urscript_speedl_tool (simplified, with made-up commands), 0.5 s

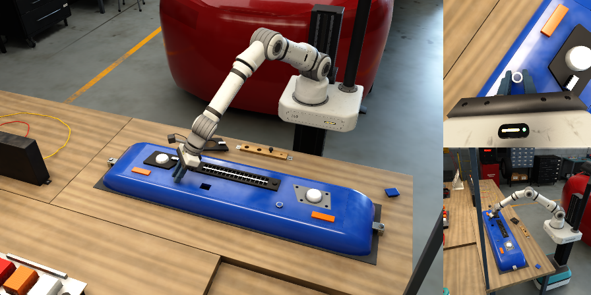R -186 968 1062, -49 86 -17, -31 1 95, 21. Base. Camera 1060, -1 62 79, 100 2 0

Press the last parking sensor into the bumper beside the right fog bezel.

speedl(in_tool([-0.019, 0.001, 0.032, 0.00, 0.00, 0.00]), a=5)
rq_move(232)
set_base([0.000, 0.000, 0.000])
